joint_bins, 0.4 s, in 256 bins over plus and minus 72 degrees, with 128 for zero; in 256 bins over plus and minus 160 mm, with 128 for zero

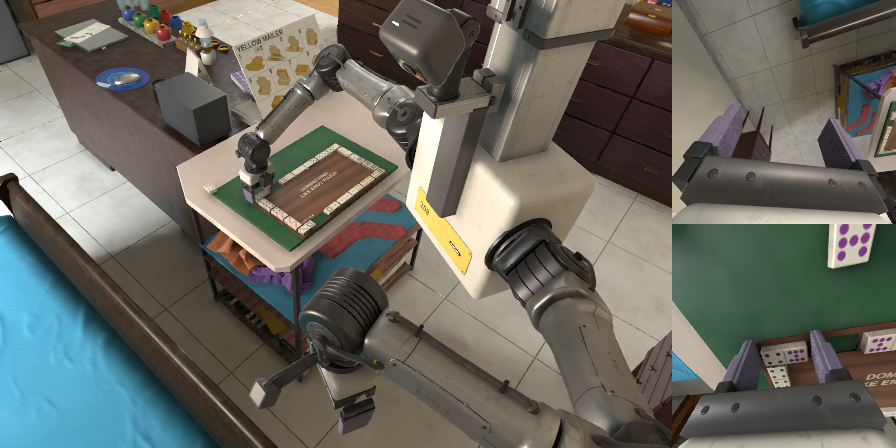R joints 51 87 -85 101 81 -58 80, 353 -556 27, 0 0 -100, -89 -45 0, 61. L joints 126 56 -103 113 114 -98 56, 438 281 423, 0 0 -100, 0 -100 0, 94. Torso joints 351. Base. Camera 559 524 1010, -28 -64 -72, -93 37 3

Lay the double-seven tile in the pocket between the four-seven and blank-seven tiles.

129 129 129 129 129 127 128 177 128 128 128 128 128 128 128 255 128 128 128 128
